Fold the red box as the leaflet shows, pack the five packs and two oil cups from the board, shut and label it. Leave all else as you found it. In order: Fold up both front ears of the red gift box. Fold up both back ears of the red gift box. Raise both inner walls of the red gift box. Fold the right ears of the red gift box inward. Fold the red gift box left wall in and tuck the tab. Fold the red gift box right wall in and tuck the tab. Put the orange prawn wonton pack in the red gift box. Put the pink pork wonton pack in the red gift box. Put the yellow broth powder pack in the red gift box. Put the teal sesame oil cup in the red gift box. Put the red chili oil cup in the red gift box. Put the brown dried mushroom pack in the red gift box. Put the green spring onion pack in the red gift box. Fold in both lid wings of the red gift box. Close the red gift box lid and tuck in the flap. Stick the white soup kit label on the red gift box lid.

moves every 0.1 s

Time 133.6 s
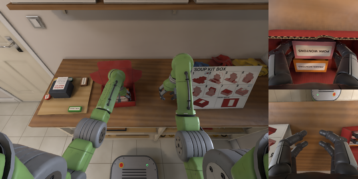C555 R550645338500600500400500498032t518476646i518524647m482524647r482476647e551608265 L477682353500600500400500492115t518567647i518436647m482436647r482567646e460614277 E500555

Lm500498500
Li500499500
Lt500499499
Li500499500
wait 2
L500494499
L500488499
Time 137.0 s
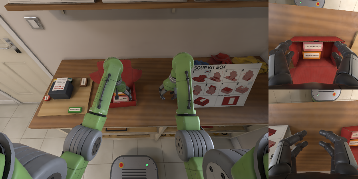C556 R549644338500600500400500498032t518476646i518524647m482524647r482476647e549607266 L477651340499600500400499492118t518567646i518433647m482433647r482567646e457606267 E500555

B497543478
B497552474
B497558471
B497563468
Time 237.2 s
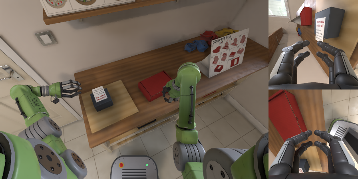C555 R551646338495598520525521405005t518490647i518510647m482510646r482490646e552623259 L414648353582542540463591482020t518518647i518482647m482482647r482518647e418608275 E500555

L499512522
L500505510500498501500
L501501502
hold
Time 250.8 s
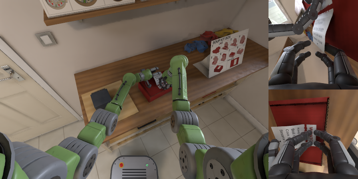C555 R555668376491598515551518416003t518490647i518509646m482509646r482490646e555624291 L542657397578531555451585522016t519518647i518486647m482486646r482514647e469623291 E500555

Rm500511504 L494501508493500497500t500498500
Ri500508504 L492501511492500497500
Ri500509504 L492500513492500496500t499498500
L491498515493500496500
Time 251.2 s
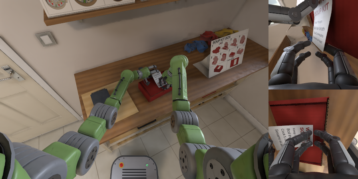C555 R555667376491598516551518416004t518490647i518509647m482510647r482490646e555624291 L539658402579532552456589513014t519516647i518486647m482486646r482514647e468619297 E500555

Rm500510503 L491502514492500496500t499498499
L491502513492500496500
L493501511493500497500
L495500507495500499500t500499500
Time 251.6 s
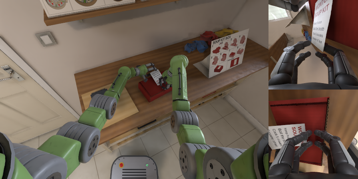C555 R555667376491598515551518416004t518490647i518510647m482510647r482490646e555624291 L536659406581533548461592504013t518515646i518486647m482486646r482514647e468614304 E500555

Ri500508503
L500500500t500500501
L500500500500500500500
hold
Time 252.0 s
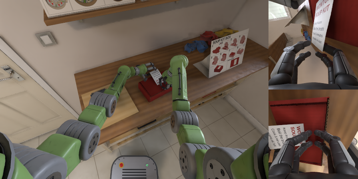C555 R555667376491598515551518416004t518490647i518510647m482510647r482490646e555624291 L536659407581534548460592503013t518515647i518486647m482486646r482514647e468612306 E500555

Lt501500500
hold
hold
R500505497i500509502
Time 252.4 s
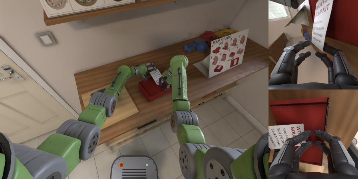C555 R555667376491598515551518416004t518490647i518510647m482510647r482490646e555624291 L536659407581534548460592503013t519514647i518486647m482486646r482514647e468612306 E500555

R500501497m500509503
R500493497 Lt500501500
R500485497 L500499498
R500481498i500499500m500502501 L501498494t499501500
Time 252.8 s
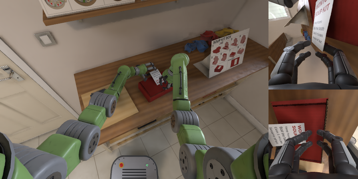C556 R555664374491599515551517416012t518490647i518518649m482518649r482490646e554623290 L536659406581534548460592502014t519515647i518486647m482486646r482514647e467612305 E500555

R499485498i500494498m500494498 L503497490
R499491499i500493498m500492497 L504498486
L505498485
R499498500 L505499484t500499500
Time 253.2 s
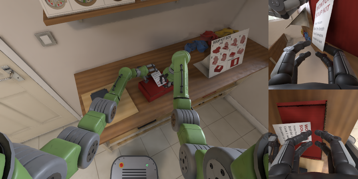C556 R555661375491599515551517416005t518490647i518511647m482511647r482490646e555621291 L538658402581534548460592502014t518516647i518486647m482486646r482514647e468615301 E500555

L506498484
Ri500499500m500499500 L506498485
R499499499 L505498488
L502499492t501500499
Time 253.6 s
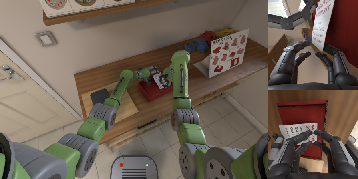C556 R554661375491599514551517416005t518490647i518510647m482510647r482490646e554621291 L540658397581534548460592503013t518515647i518486647m482486646r482514647e468619295 E500555

hold
hold
hold
R499501501498500498500
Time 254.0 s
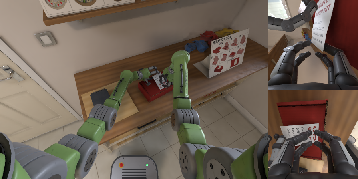C556 R554661375491599514551517416004t518490647i518510647m482510647r482490646e554621291 L540658397581534548460592502013t519515646i518486647m482486646r482514647e468619294 E500555

R498503502495500497500 L500499498t500500501
R497505503492500495500 L500499497t499500501
R496506503490500494500 L500499497
R496508502492500495500 L500499497
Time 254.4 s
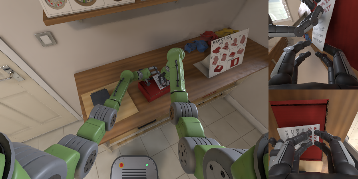C556 R554664376498600502552503415004t518490647i518510647m482510647r482490646e553617298 L541658396581534548460592502013t518515647i518486647m482486646r482514647e468619294 E500555

R498510501496500497500
R499512499498500498500
R500510498
R500508498 Lt500501500
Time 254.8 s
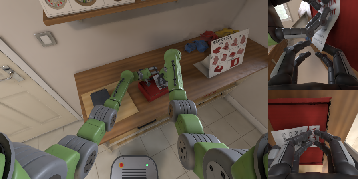C556 R553667376500600500552500415004t518490646i518510647m482510647r482490646e552616300 L541658396581534548460592502013t518515647i518486647m482486646r482514647e468620293 E500555

R500508498
Rr500500501
hold
Lt501499499
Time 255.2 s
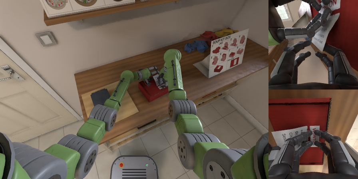C555 R554668378500600500552500415004t518491646i518510647m482510646r482491646e552616301 L541658396581534548460592503014t518516647i518486647m482486646r482514647e468620295 E500555

Rr500499501
hold
Rt501499501i500499500
Rr500498501
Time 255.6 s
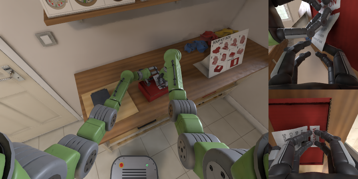C555 R554668378500600500552500415004t518491646i518511647m482510647r482491646e552616301 L541658397581534548460592503013t519515646i518486647m482486646r482514647e468620295 E500555

Rt501498501
L499500501
Rm500499500 L497500504t500500501
Ri500499500r500497502 L495500507
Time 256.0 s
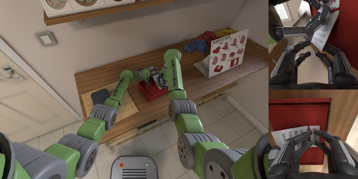C555 R554668378500600500552500415003t519491646i518510647m482510646r482491646e552616301 L540659397581534548460592502014t519516647i518486647m482486646r482514647e468619295 E500555

Rt500497502 L494499510t499500500
L493498513t499498499
L491497515t498497499
L490497516t498496499
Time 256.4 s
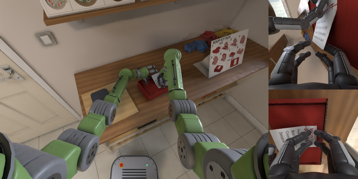C555 R553667378500600501552501415006t518488648i518509647m482510646r482488647e552616301 L538660401581534547460592502016t519518648i518486647m482486646r482514647e468617299 E500555

Ri500501500 L489496516t498495498
Rt500501500 L490495515
Rt500502499r500501500 L494500508t500499500
L498499504t501501501
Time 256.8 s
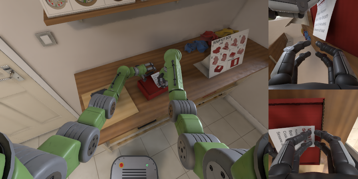C556 R554668378500600501552501414005t519489647i518510647m482510646r482489647e552616300 L535659406581533548461592502012t518514646i518486647m482486646r482514647e467613304 E500555

hold
Rt500501500 L500498499
hold
hold
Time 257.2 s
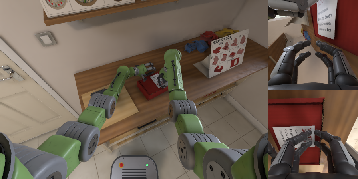C555 R553668378500600501552501414005t519489647i518510647m482510646r482489647e552616300 L535658406581534548460592503013t519515647i518486647m482486646r482514647e467613305 E500555

hold
Rt500502500
L501500498
hold
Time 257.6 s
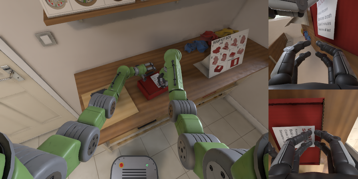C556 R554668378500600501552501414004t519490647i518510647m482510646r482489647e552616300 L535659406581534548460592503013t519515647i518486647m482486646r482514647e467613305 E500555

Rr500501501
hold
hold
R500503495r500501500 L490497499497498502500t500505500i500495500m500495501r500505500
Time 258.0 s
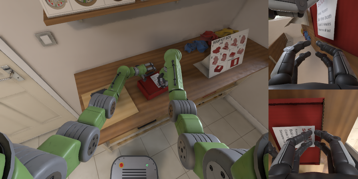C556 R553668378500600501552501414003t519491647i518510647m482510646r482490647e552616300 L535659406581534548460592503013t519515647i518486647m482486646r482514647e467613305 E500555

R500497495 L479494499494495504500t500510500i500490500m500490501r500510500
R500491496 L470492498491492506500t500512500i500488500m500487500r500512500
R499486500500500500500t500499500 L466491495490492507500i500491500m500491500r500509500
R495489506 L463488485490494509500
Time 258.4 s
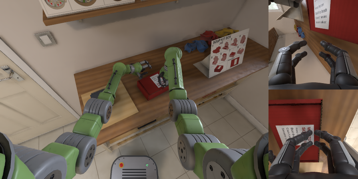C556 R553664377500600500552500414004t519491647i518510647m482510646r482490647e552615300 L522656405573547550453587487037t519527647i518474647m482473647r482526647e463613299 E500555

R491495512 L460488475491497510500
R489499516 L459488470491498511500
R489499518 L459488469491499511500
R489500517 L460488469491499510500
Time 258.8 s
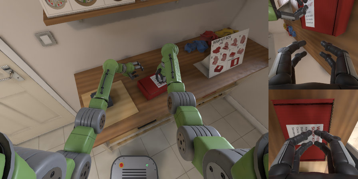C556 R549664384500600499552499414004t519490647i518510647m482510646r482490647e550610306 L506651393563563546441577475039t519528647i518472647m482473647r482528647e458613288 E500555

R490501515 L464490471491499509500
R494505509 L476493480494500506500
R497509504 L489496490497500503500
R500511500 L498500497498501501500
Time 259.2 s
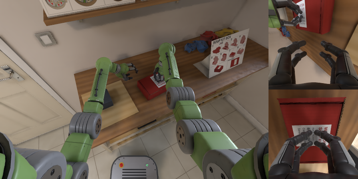C556 R547666388500600499552499414004t519490647i518510647m482510646r482490647e549606311 L497649387558570543437571469039t519528647i518472647m482473647r482528647e455612283 E500555

R500508499 L501500499
R500498499
R499491501501500501500r500498500
R493489511506500503500
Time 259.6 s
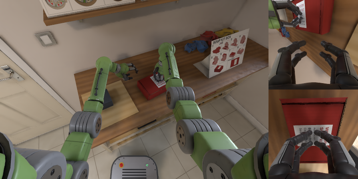C556 R546665389499600501552502415004t518490647i518510647m482510646r482490646e549606311 L497650387558570541436570469039t519528647i518472647m482473647r482528647e455611283 E500555

R487493520510500506500r500499500
R488501517509500505500
R493507509506500503500
R497510503e500509502 Le500485501
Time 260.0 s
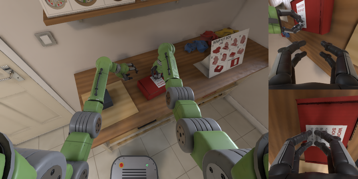C556 R542667396493599511551513415004t518490647i518510646m482509646r482490646e549607311 L497649387558570541436570469039t519528647i518472647m482473647r482528647e455611283 E500555

R499510500e500509501
R500508498e500506501
R500507498m500502501
Ri500502502
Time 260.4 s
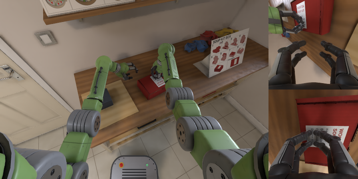C555 R542666397493599512551514415002t518490647i518508645m482507645r482490646e549608312 L497648387558570541436570469039t519528647i518472647m482473647r482528647e455607284 E500555

Ri500503502m500504502
hold
Ri500503503m500505503
Ri500504503 L500500500
Rm500505503 L500500501
Rm500506503
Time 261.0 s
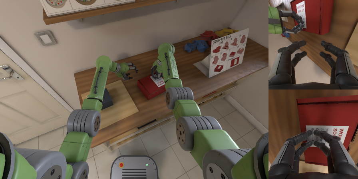C555 R542666397493599513551514415002t518490647i518509646m482508646r482490646e549608312 L497648387558570541436570469039t519528647i518472647m482473647r482528647e455607285 E500555

hold
Ri500504502
Rm500506503
R500505498i500505502m500507503 L500500500
R500501498
R503494497t500494500i500511502m500513502r500495500
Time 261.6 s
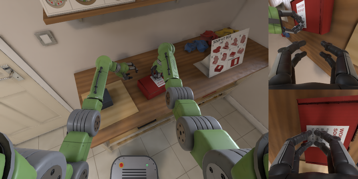C555 R542666397493599512551514415003t518490647i518510646m482509646r482490646e549608312 L497648387558570541436570469039t519528647i518472647m482473647r482528647e455607284 E500555

R509485496t500489500i500518502m500520502r500489500
R519478495501500501500t500485500i500519500m500523500r500485500
R531478494t500488500i500510499m500510499r500487500
R542481493501500501500i500503498m500502498
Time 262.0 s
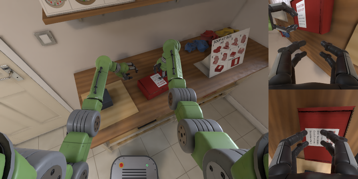C556 R549659395492599513551515416038t518475647i518529648m482531648r482476647e553608310 L497648387558570541436570469039t519528647i518472647m482473647r482528647e455607283 E500555

R549483494502500501500m500497499
R550485495502500501500
R547486495501500501500
R544487494501500501500
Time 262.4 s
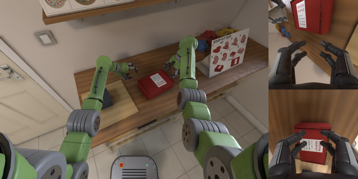C556 R566653394491598515551518416040t518472647i518528646m482528647r482472646e562608310 L497648387558570541436570469039t519528647i518472647m482473647r482528647e455607284 E500555

R532489494
R515494496
hold
R499498498
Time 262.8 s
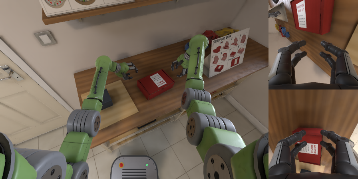C556 R577650393490598516551519416040t518472647i518528646m482528647r482472646e566609310 L497648387558571541436570469039t519528647i518472647m482473647r482528647e455607283 E500555

hold
hold
hold
hold
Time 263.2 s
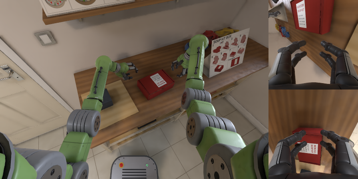C556 R577650393490598516551519416040t518472647i518528646m482528647r482472646e567609310 L497648387558571541436570469039t519528647i518472647m482473647r482528647e455607283 E500555

hold
hold
hold
hold
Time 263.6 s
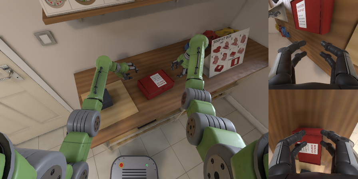C556 R577650393490598516551519416040t518472647i518528646m482528647r482472646e567609310 L497648387558571541436570469039t519528647i518472647m482473647r482528647e455607283 E500555

done
